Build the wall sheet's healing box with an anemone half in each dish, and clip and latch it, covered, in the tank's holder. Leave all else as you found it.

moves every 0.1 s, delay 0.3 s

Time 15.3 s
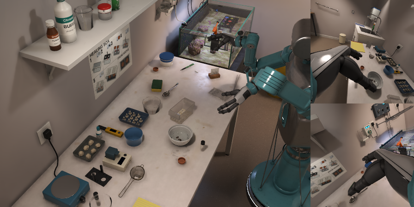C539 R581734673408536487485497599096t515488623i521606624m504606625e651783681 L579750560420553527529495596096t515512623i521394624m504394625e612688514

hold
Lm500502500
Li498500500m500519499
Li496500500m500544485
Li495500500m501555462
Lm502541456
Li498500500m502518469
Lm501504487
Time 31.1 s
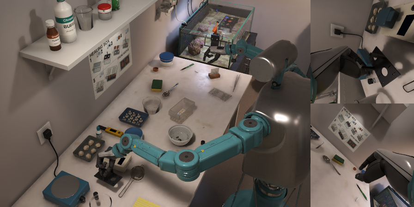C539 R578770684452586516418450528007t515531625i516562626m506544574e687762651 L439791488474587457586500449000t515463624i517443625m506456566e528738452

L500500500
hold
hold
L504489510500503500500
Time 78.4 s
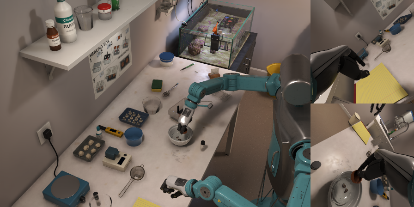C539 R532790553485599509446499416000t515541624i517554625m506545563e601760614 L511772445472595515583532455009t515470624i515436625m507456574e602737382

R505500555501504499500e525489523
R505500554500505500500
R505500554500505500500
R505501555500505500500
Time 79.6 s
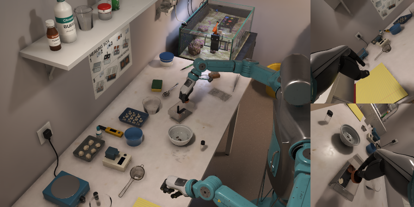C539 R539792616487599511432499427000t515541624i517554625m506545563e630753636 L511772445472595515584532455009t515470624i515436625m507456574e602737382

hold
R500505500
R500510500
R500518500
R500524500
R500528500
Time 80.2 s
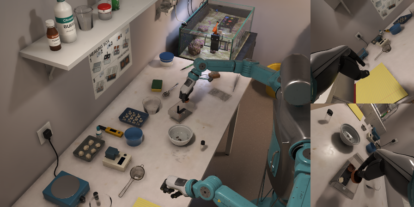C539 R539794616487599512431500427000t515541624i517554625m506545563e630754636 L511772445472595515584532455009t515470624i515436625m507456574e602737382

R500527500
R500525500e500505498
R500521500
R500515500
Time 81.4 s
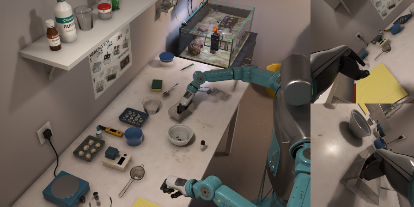C539 R539814617487599512431500427000t515541624i517554625m506545563e630760634 L511772445472595515584532455009t515470624i515436625m507456574e602737382

Rt500503499i500497499
Rt500500499i501501500
Rt500499500i501501500
Rt500498500i500502500
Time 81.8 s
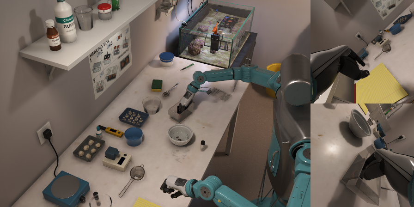C539 R539814617487599512431500427000t515541624i517554625m506545563e630760634 L511772445472595515584532455009t515470624i515436625m507456574e602737382

Rt500498500i500502500
Rt500496500i499504500
Rt500496500m500500502
Ri499503500m500498504
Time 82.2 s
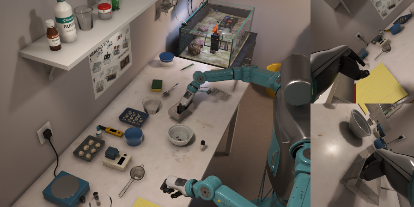C539 R539814617487599512431500427000t515539624i518555625m506545563e630760634 L511772445472595515584532455009t515470624i515436625m507456574e602737382

Rt500498500i499502500m500499507
R500499500t500498500m500500504
R500495500m500500502
R500489500m500500502
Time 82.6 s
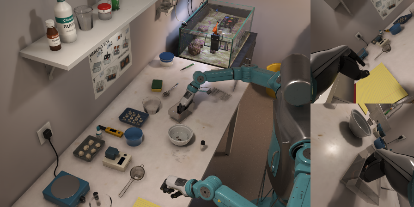C539 R539814617487599512431500427002t515535624i517560625m506543566e630760634 L511772445472595515584532455009t515470624i515436625m507456574e602737382

R501480499
R501472499m500500502
R501465499m500500502
R502463499m500500502
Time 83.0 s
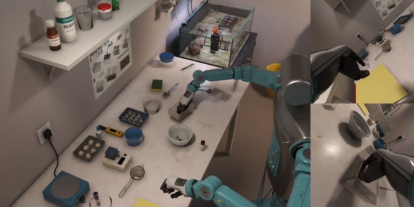C539 R539811616487599512431500427004t515533624i516560625m506543570e630758634 L511772445472595515584532455009t515470624i515436625m507456574e602737382

R501470499m500500502
R500480499m500500502
R500491499
hold
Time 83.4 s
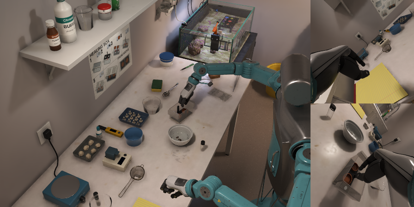C539 R540798616487598512431500427004t515533624i516560625m507543572e631754636 L511772445472595515584532455009t515470624i515436625m507456574e602737382

hold
hold
hold
R498501486500498501500t500498500i499502500
R496503471499497502500
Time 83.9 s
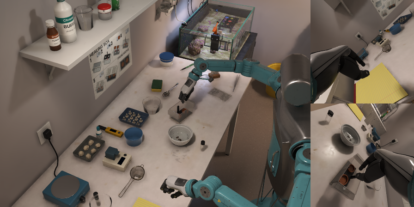C539 R540792616487599512431500427004t515533624i516560625m507543574e630753636 L511772445472595515584532455009t515470624i515436625m507456574e602737382

R494503460499495503500
R493502453498494503500
R492502450498494503500e484507490
R492502449498494503500
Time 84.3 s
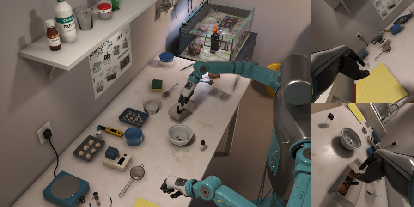C539 R538793608485598511434498425006t515531624i515562625m507543574e629754635 L511772445472595515584532455009t515470624i515436625m507456574e602737382

R492501449498494503500
R493502449498494503500
R492504450498494504500
R493507452497494504500
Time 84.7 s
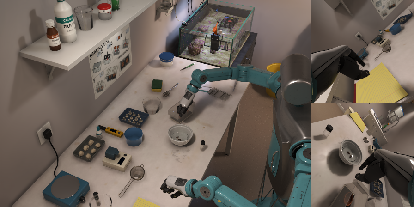C539 R534794583480598506442493419007t515531624i515562625m507543574e620758629 L511772445472595515584532455009t515470624i515436625m507456574e602737382

R495508463498495502500
R496506476499497501500
R498503489
hold
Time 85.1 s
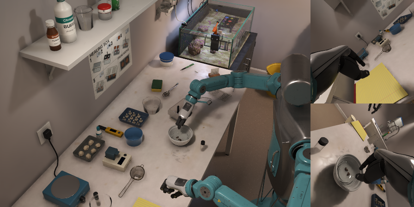C539 R531796563475597501449488415007t515531624i515562625m507543574e612764622 L511772445472595515584532455009t515470624i515436625m507456574e602737382

hold
hold
R500500500
hold
hold
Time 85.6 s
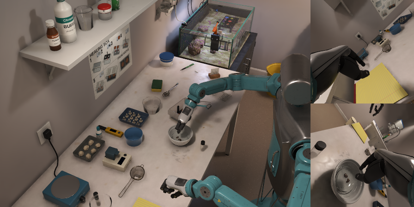C539 R530797560474597501450487414007t515531624i515562625m507543574e611764620 L511772445472595515584532455009t515470624i515436625m507456574e602737382

R500504500500499496500
R499509500500497491500
R498512500500496487500
R498514500501496486500
R498517500501496488500
R499519500500497491500
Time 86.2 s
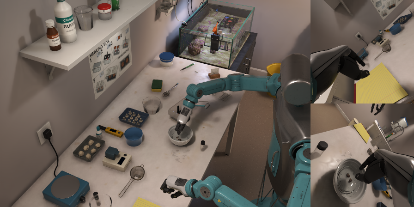C539 R530801561486599500452493412007t515531624i515562625m507543574e608764617 L511772445472595515584532455009t515470624i515436625m507456574e602737382

R500522500500499495500
R500524500500500498500
R500521500
R500515500
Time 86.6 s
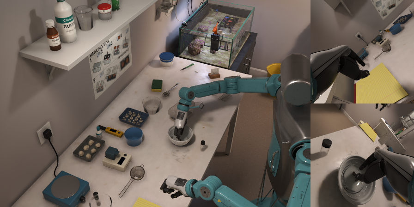C539 R530809561500600500456500410007t515531624i515562625m507543574e603765612 L511772445472595515584532455009t515470624i515436625m507456574e602737382

R500510500
R500506500
R500504500
hold
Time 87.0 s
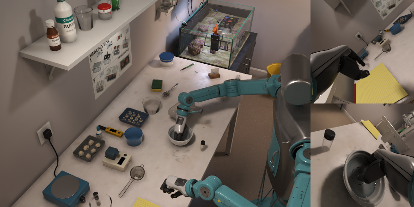C539 R530816560500600499456499410006t515531624i515562625m507543574e604768610 L511772445472595515584532455009t515470624i515436625m507456574e602737382

Rt500502500i500498500
Rt500505500i500496500
hold
Ri501495500
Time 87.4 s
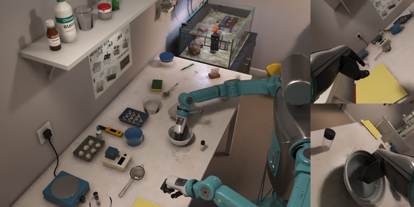C539 R530816560500600499456499410007t515531624i515561625m507543574e604768610 L511772445472595515583532455009t515470624i515436625m507456574e602737382

Rt501500500i500498500
Rt501504499i501494498m500500499
Rt501506498i501492497m500500497
Ri501493498
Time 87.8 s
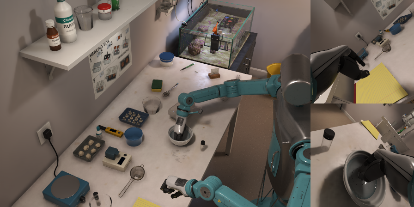C539 R530815560499600499456499410001t515535624i516559626m507543574e604768610 L511772445472595515584532455009t515470624i515436625m507456574e602737382

Rm500500497
Rm500500497
Rm500500497
Rm500500497
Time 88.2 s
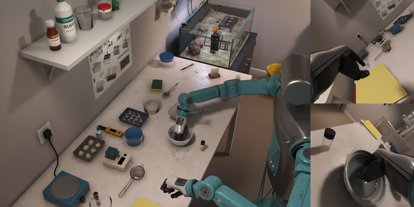C539 R530816560500600499455499410000t515538623i516554624m507543571e604768610 L511772445472595515583532455009t515470624i515436625m507456574e602737382

Rm500500497
Rm500500497
R500500501e499496503
R500496501m500501498
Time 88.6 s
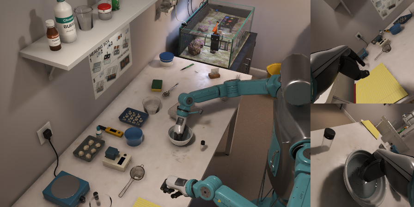C539 R530816560500600499456499410000t515538623i517553624m507544567e604768610 L511772445472595515584532455009t515470624i515436625m507456574e602737382

R500492500
R501488500
R500484500
R500480500500500501500
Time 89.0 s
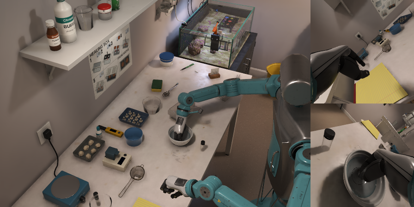C539 R530815561500600500456500410000t515538623i517553624m507544565e603767611 L511772445472595515584532455009t515470624i515436625m507456574e602737382

R501478500500500504500
R501476501500500508500
R502476501499500512500
R502478500498500515500
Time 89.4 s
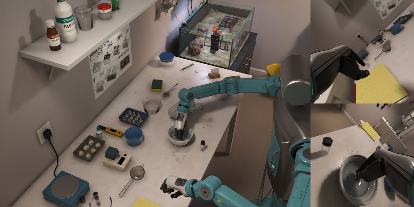C539 R530807560498600500456499410000t515538623i517553624m507545564e603765612 L511772445472595515584532455009t515470624i515436625m507456574e602737382

R502483500498500513500
R502489500499500509500
R500494500500500505500
R500499500
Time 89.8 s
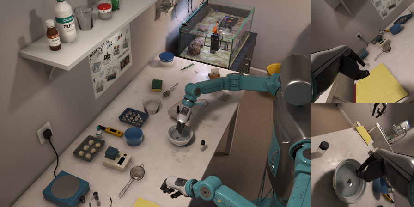C539 R530797561480598499456490411000t515538623i517553624m507545564e608763618 L511772445472595515583532455009t515470624i515436625m507456574e602737382

hold
hold
hold
R500495511498502499500
